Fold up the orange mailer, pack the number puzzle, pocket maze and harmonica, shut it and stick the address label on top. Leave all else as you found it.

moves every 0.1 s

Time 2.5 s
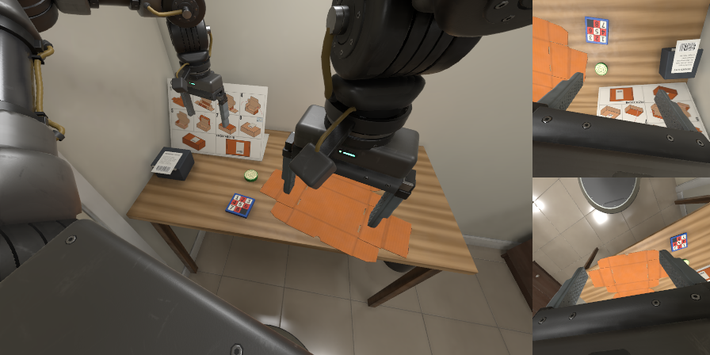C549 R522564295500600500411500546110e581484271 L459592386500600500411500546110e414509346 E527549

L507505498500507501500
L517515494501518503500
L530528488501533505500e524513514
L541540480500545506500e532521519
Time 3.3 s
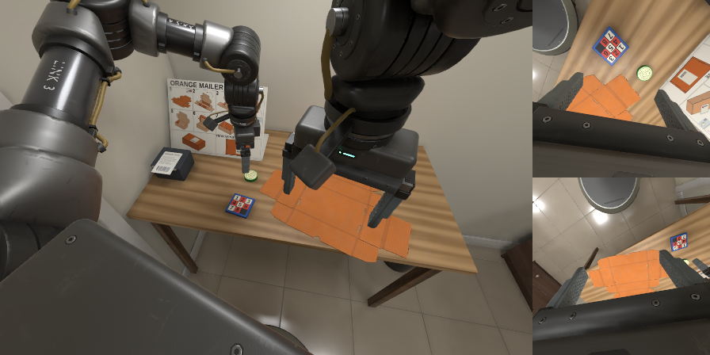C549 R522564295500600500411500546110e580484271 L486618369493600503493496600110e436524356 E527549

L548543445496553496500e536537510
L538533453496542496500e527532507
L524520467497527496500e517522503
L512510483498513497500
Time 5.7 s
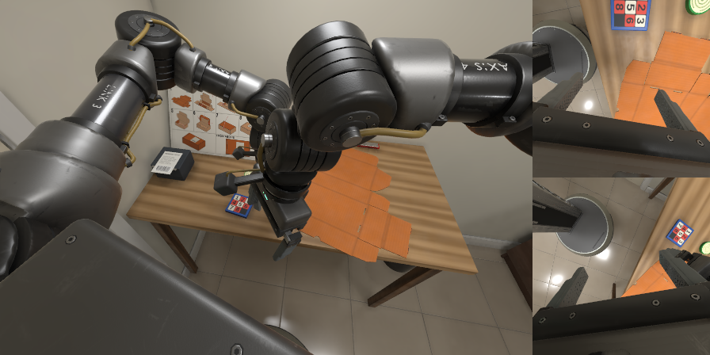C549 R499594302479598501459491591110e574526297 L502632349500600500554500584110e449537359 E527549

R460527511496537519500e496566511
R460523511494539521500e497568507
R464519513492541523500e500570501
R470513516489545526500e506572496
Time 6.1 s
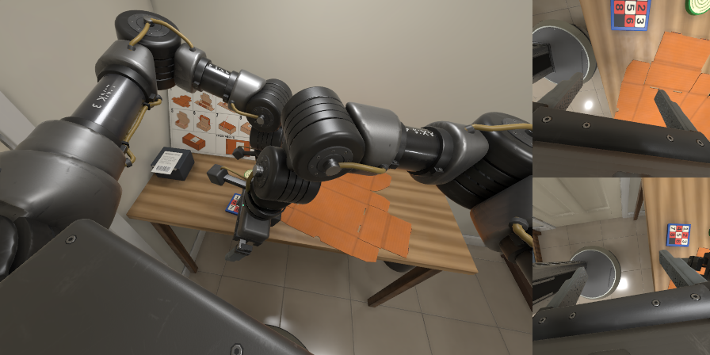C549 R484605306458590511511493599110e572553300 L503632349500600500554500584110e449537359 E527549

R480510519487547530500e515572489
R491507522484549532500e520575482
R502506524481550533500e522573475
R511510523479550533500e520573468
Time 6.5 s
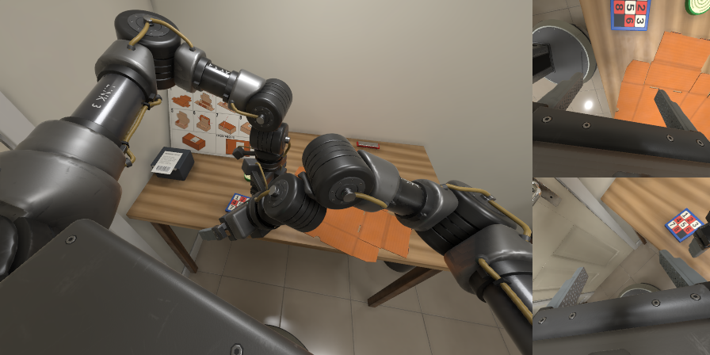C549 R477609315436570532569533565110e578581294 L503632349500600500554500584110e448537359 E527549

R520515521478550532500e519571462
R527519517478549530500e515566458
R533524513477548528500e511561454
R538529508477547527500e509557451
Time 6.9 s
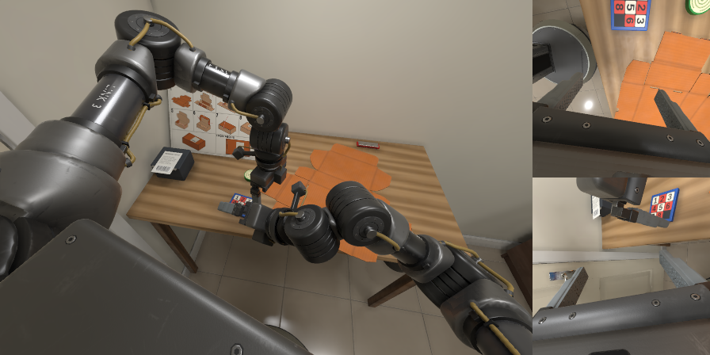C549 R487616322439557555568573498110e584606279 L502632349500600500554500584110e448537359 E527549

R541533503478545525500e507551449
R544536497479544523500e505546448
R543536491480541520500e502539449
R542536485482538517500e501533451
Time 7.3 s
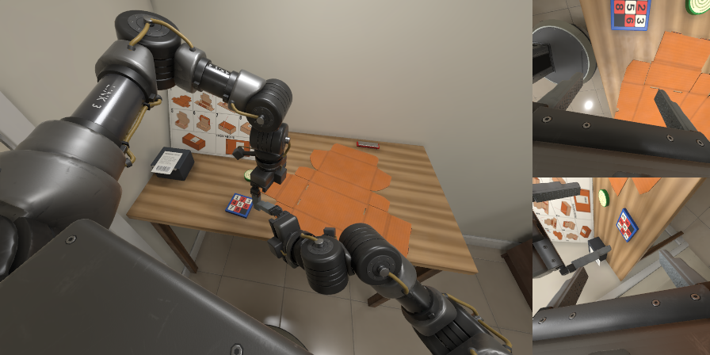C549 R503630322458559569525581446110e586625259 L502632349500600500554500584110e448537359 E527549

R540535482484536515500e500528453
R537533479486533512500e500523457
R532529479488529510500e499518463
R528525479489525508500e499514467
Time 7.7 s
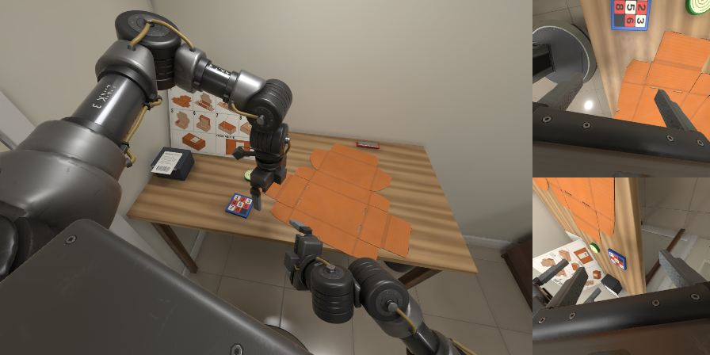C549 R518643314479568571482568429110e586634242 L502632349500600500554500584110e448537360 E527549

R524521480491521507500e499510472
R519517482493517505500e499507478
R514513487495513503500e500506484
R509508491497508502500e499505489
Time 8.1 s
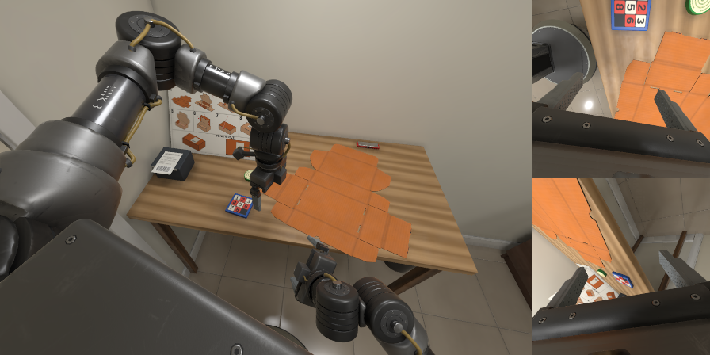C548 R526650307490573567459559430110e586638232 L502633349500600500554500584110e449537360 E527549

R504504495e499502494
R502501498500501500500e499500498
Re499500500
Re499500500
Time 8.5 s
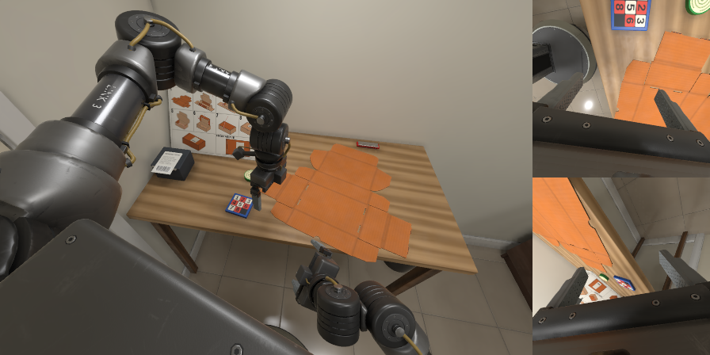C549 R527651306492574567456557431110e586638231 L502632349500600500554500584110e449537360 E527549

Re500500500
Re500500500
Re500500500
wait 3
Re500500499
hold
hold
B500500499
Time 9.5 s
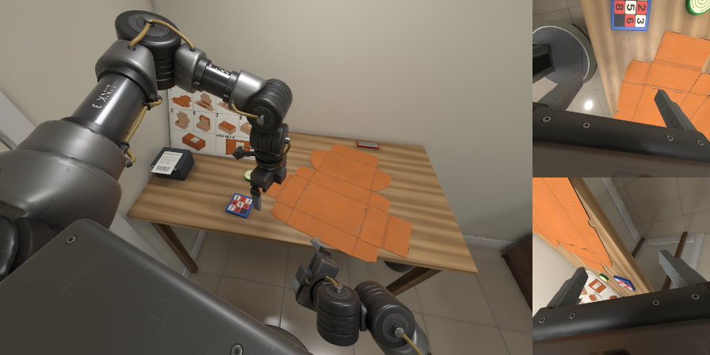C549 R527651306492574567457558431110e586638231 L502632349500600500554500584110e449537359 E527549

B500500491
B500500478
B500500462
R502500500500501500500 L502500499 B500500449
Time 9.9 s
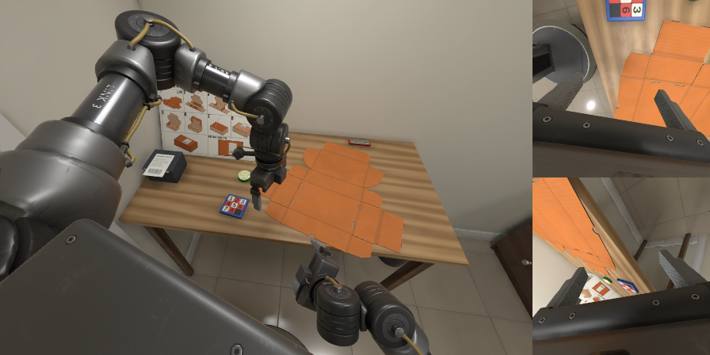C549 R527651306492574567457558431110e586638231 L503632349500600500554500584110e449537359 E527549

L503500499 B500500437
B500500430
B500500424
B500500423
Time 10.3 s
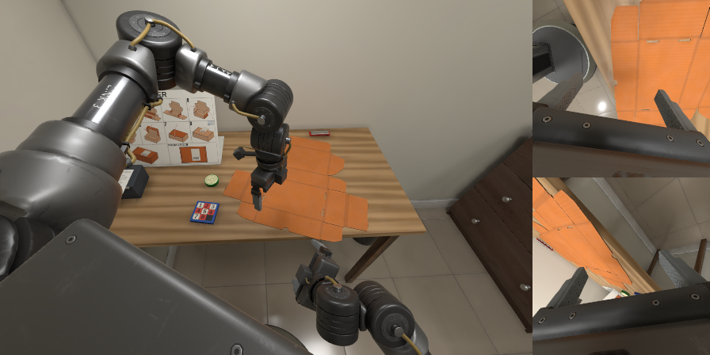C549 R527651306492574567456558431110e586638231 L503632349500600500554500584110e449537359 E527549

B500500424
B500500431
B500500438
B500500450
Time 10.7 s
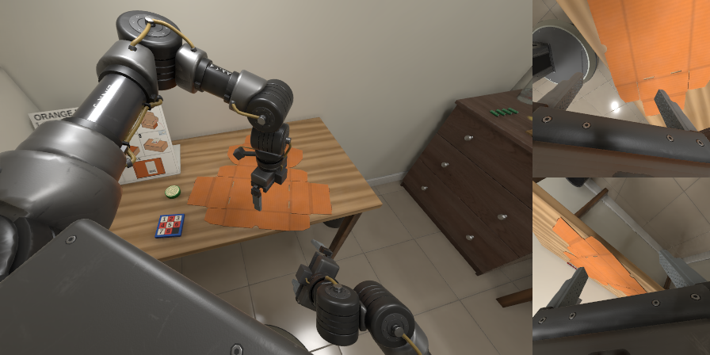C549 R527651306492574567456558431110e586638229 L503632349500600500554500584110e452537360 E527549

B500500463
B500500478
L498500500 B503500492
R498500500 B513500501
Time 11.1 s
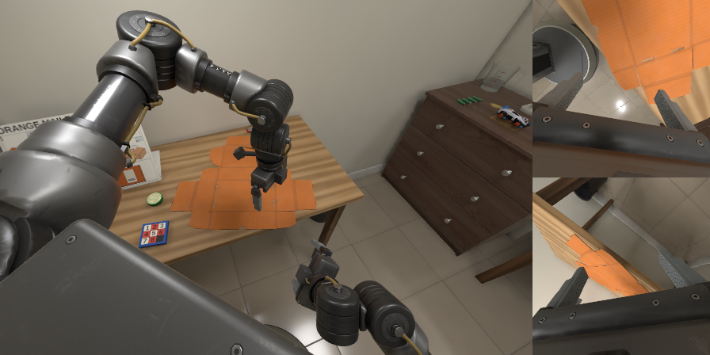C548 R527651306492574567456558431110e586638231 L503632349500600500554500584110e449537360 E527549

B528500506
B543500509
R503502505 B552501510
L502502504 B553501510
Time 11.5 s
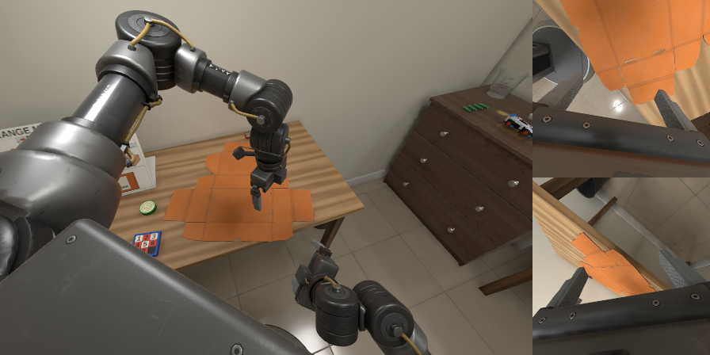C548 R527651306493574567456558431110e587638235 L503632349500600500554500584110e450537363 E527549

B548500508
R498499497500499500500 B536500505
R498498496 B520500504
B505500507
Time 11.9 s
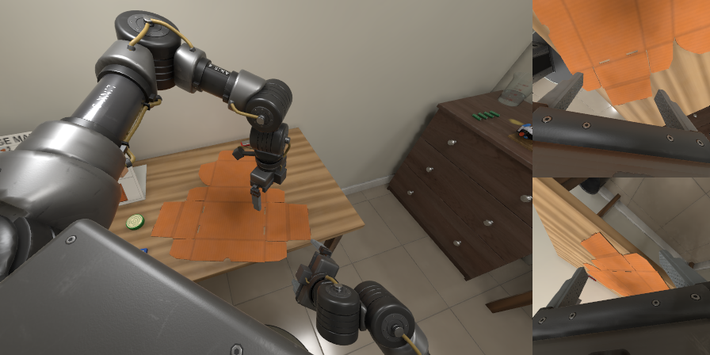C549 R527651305492574566456557430110e585638230 L502633349500600500554500584110e448537359 E527549

B499500516
B499500532
L498500501 B500500547
B500500558
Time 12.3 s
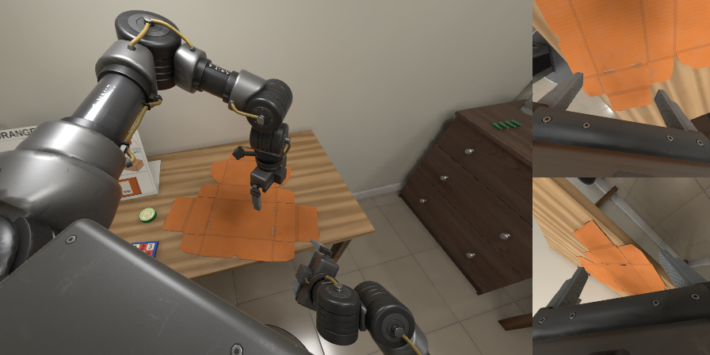C548 R527651306492574567456557431110e585639231 L502632349500600500554500584110e448537360 E527549

R499501502 L499501502 B500500568
B500500575
L498499498 B500500578
R499499499 B500500576
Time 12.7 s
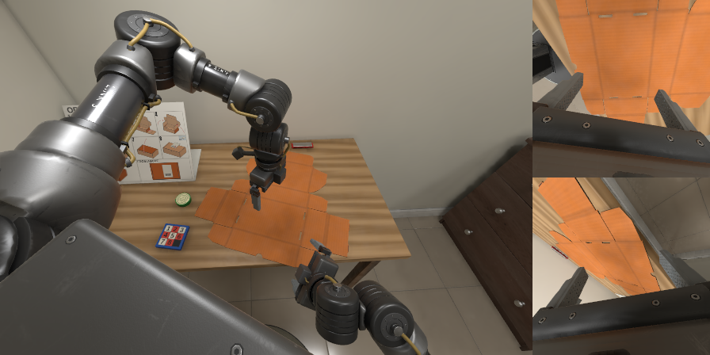C549 R527651306492574567456557431110e585638233 L502632349500600500554500584110e444537358 E527549

B500500571
B500500564
B500500553
L501499499 B500500539
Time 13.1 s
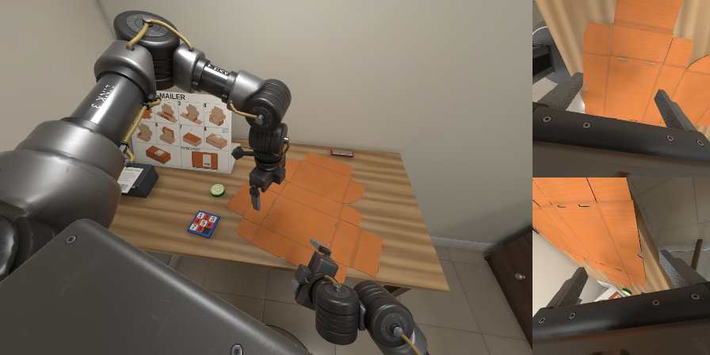C549 R527651306492574566456557431110e585639230 L502632349500600500554500584110e448537359 E527549

R501500499 B500500524
L502500500
R503500499 L503500500
hold
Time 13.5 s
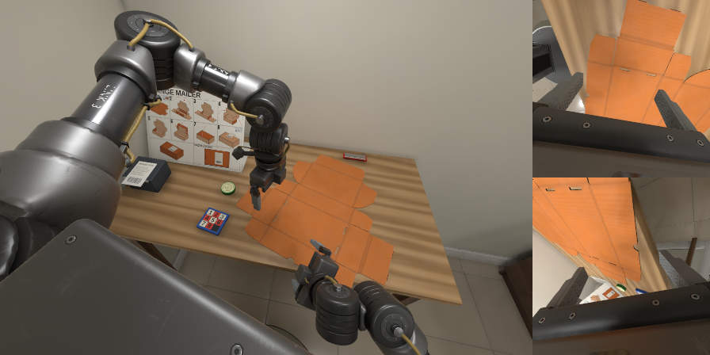C549 R527651306492574566456557431110e585639230 L502632349500600500554500584110e448537359 E527549

hold
hold
R496510502500499500500
R494520503500498500496
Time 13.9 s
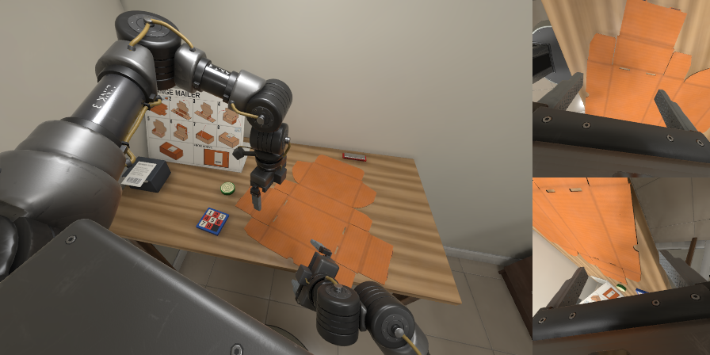C548 R526652306491574567456557431110e587637233 L503632349500600500554500584110e449537360 E527549

R497525504500498500500
R498525503
R501525502499499500500
R502527500
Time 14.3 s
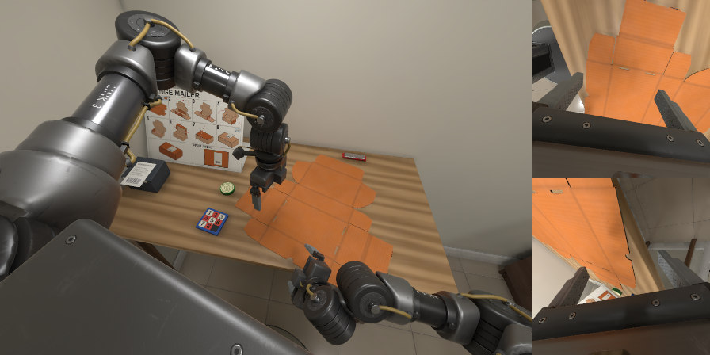C549 R524661307490573567457558431106e601611266 L502632349500600500554500584110e448537359 E527549

R505529500
R504531500498500499500
R504529500
R502522499499500500500
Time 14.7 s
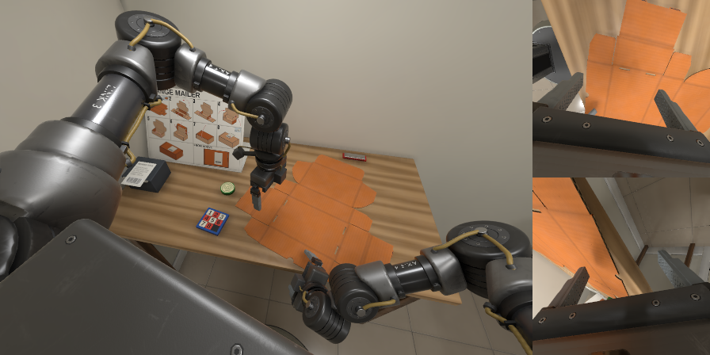C549 R526672307491574567458558430106e593590285 L503632349500600500554500584110e449537359 E527549

R502513500 L502501499500500500496
R500510500 L507509497
R500508499 L513518496500500500492
R499506497 L517523495
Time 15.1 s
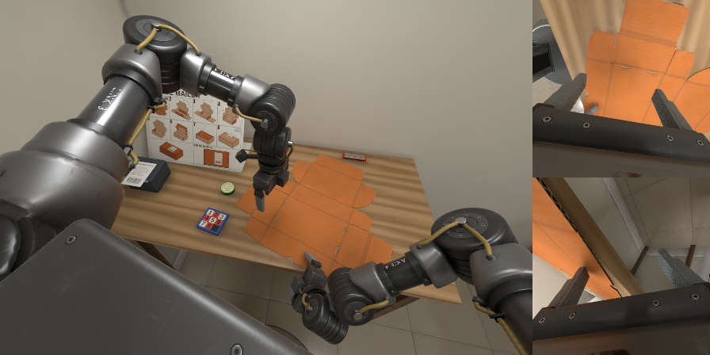C548 R526676308491573568458559431107e588587289 L505636349500600500553500585101e452540360 E527549

R497505494 L518523495500499500496
R494505488 L518522495
R490505482 L517522495500499500495
R488505480 L517522494
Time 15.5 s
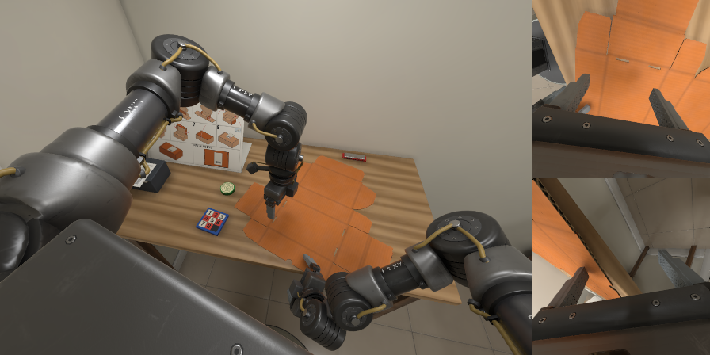C549 R525676305492572568458560432108e587590288 L512645346500600500553500585092e460547359 E527549

R488504479 L517522494500500500496
R490504483 L517522495
R493505487 L516523495500499499497
L514523496
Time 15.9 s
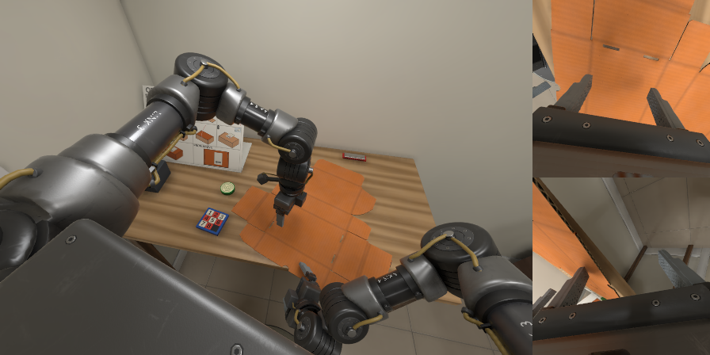C549 R521676300492572569458560432107e586595286 L518654344500600499552501585085e467554358 E527549

R497503494 L510524497e515516495
R497496496 L506526498
R499490497497499501481e522511486 L503526499
R507487503497500502500e530507486 L500522499
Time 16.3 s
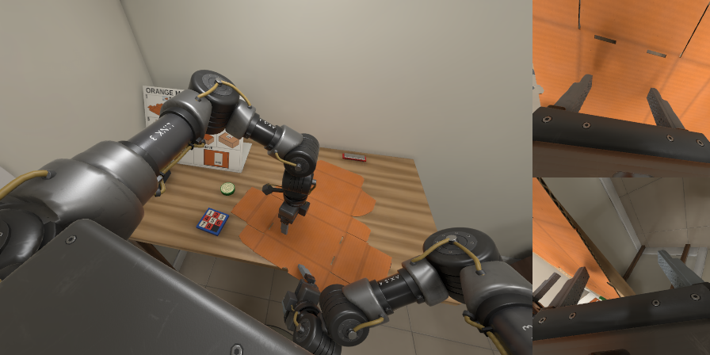C549 R521675298491574567458558430106e589597284 L521664343500600499552500586085e472562356 E527549

R515487507497500502464e530497490 L500517500501500500500
R518487509497500502500e528491493 L501514500
R517488508497500502500 L500513500
R511493505 L499509500
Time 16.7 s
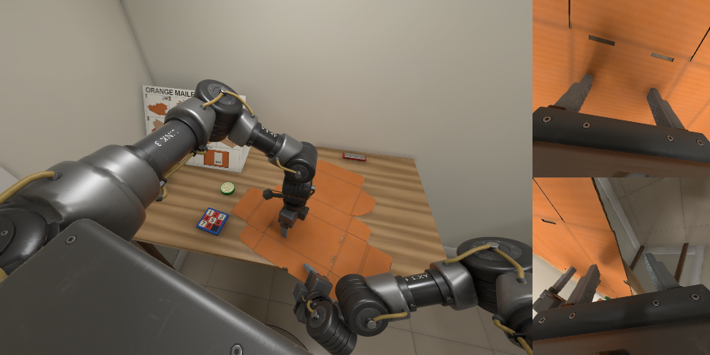C549 R526670301489576565457555428070e600595279 L521669343500600500552500586085e472565355 E527549

L499507500
hold
hold
R500500501
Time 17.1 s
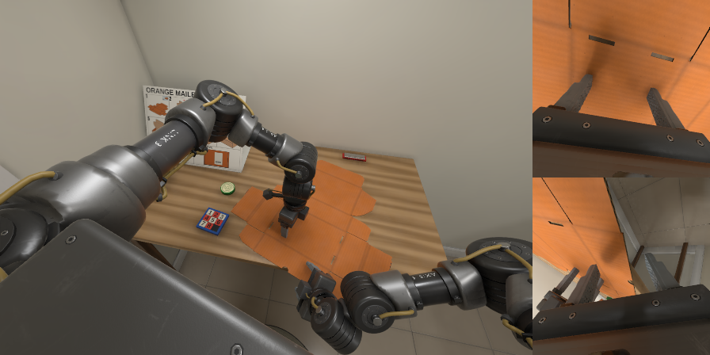C548 R528669302489576564456554428070e602594279 L522669344500600500552500586085e473565355 E527549

hold
hold
Re493494507
Re486488514
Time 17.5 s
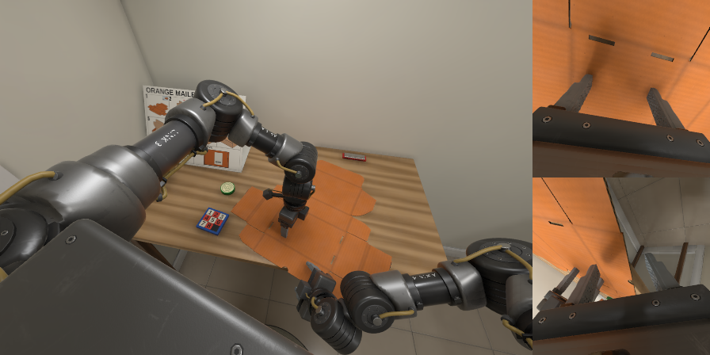C548 R528669302489576564456554428070e601594280 L522669344500600500552500586085e473565355 E527549

Re481483519
Re479483518
Re476482518
Re474482518
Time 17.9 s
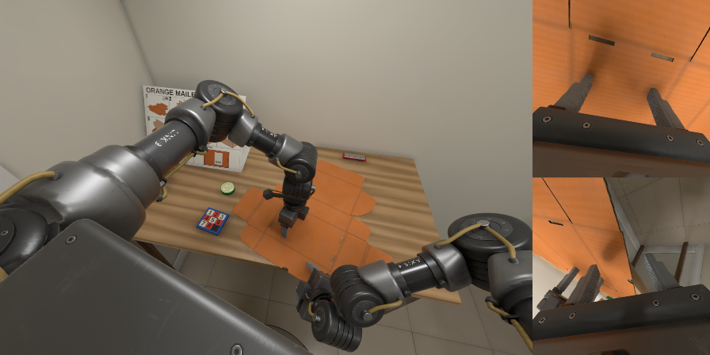C548 R528669302488576564456554428070e593587288 L522669344500600500552500586085e473565355 E527549

Re480487513
hold
hold
hold
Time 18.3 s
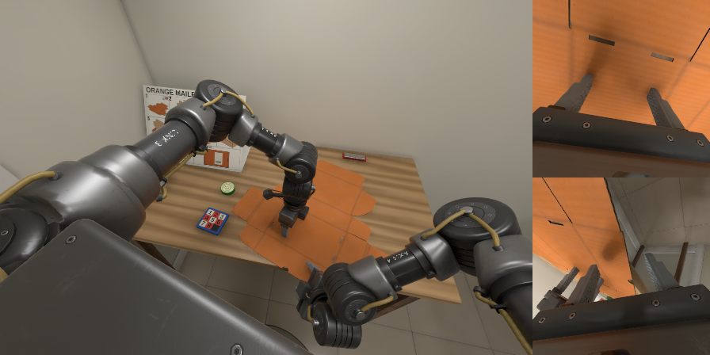C548 R528669302488576564456554428070e588583291 L522669344500600500552500586085e473565355 E527549

R501501501
hold
R503501505500500499497
R507501513500501499497e506491501
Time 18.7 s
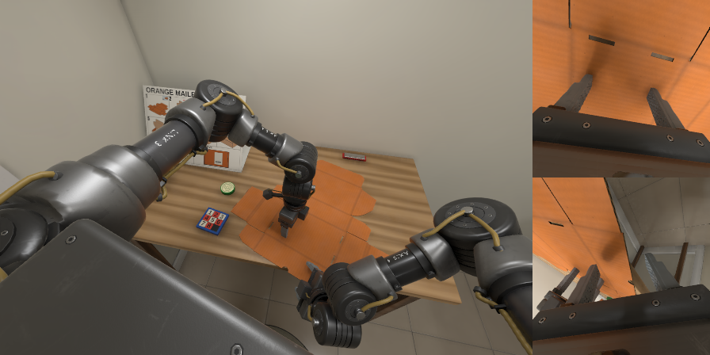C548 R528669302489576564457554428070e588583292 L522669344500600500552500586085e473565355 E527549

R509500517500502500500e510490500
R506497512499502500497e509497498
R501494503499501500487e508506496
R498490499e509513493
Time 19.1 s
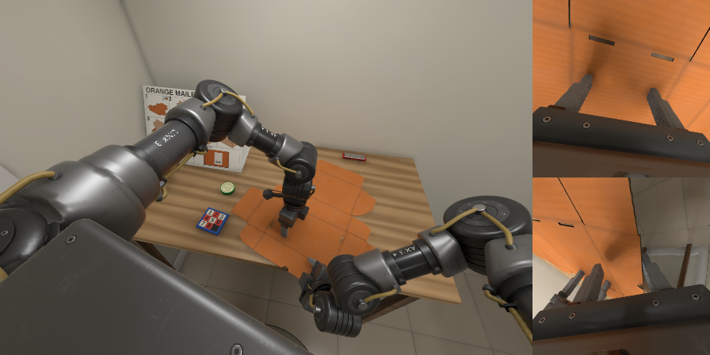C548 R530668306491577563455554428054e591582291 L522669344500600500552500586085e473565355 E527549

R499487501500500500490e510514491
R500484502e507514493
R502483505501500500489e504509495
R503483506e502504499
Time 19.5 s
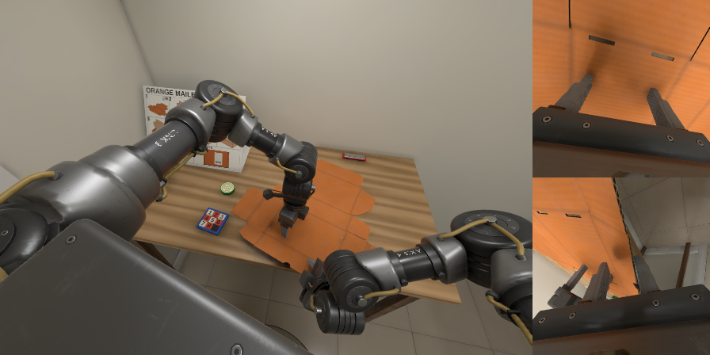C548 R530663306490577563456553428034e593587288 L522669344500600500552500586084e472565355 E527549

R505485509501501500494
R505488511
R504495511500500500491
R501503512
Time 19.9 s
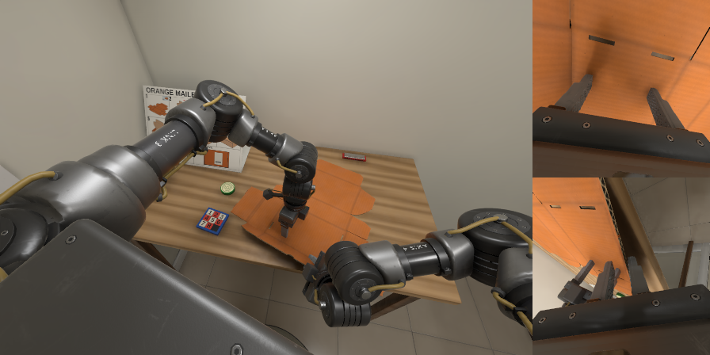C548 R532658309490577563455554428020e595585288 L522669344500600500551500586085e473566355 E527549

R499511511501500500492
R497514509
R497513506
R498507504
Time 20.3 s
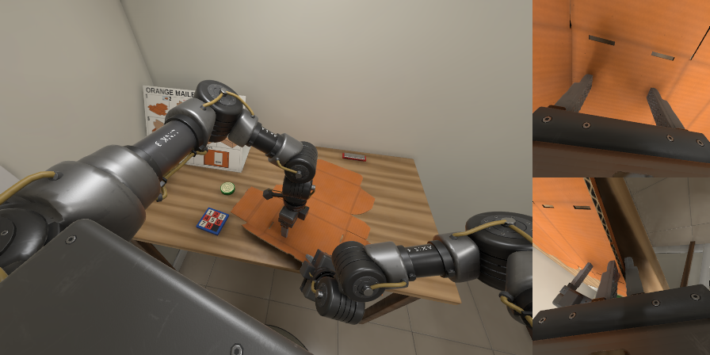C548 R531662311490576564455554429013e598585286 L522669344500600500551500586084e473565355 E527549

hold
hold
R501500502500500500487
hold
